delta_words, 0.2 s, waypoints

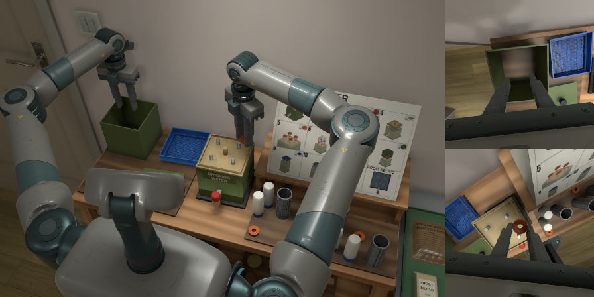R 27 931 932, 0 100 -1, 55 -1 -83, 33. L -378 977 1161, 0 100 0, 96 0 -29, 46. Base. Camera 1175, -3 72 69, 100 4 0

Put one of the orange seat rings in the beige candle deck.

R left 21 down 29 away 34 cw 5 close 5 L right 0 B500500500
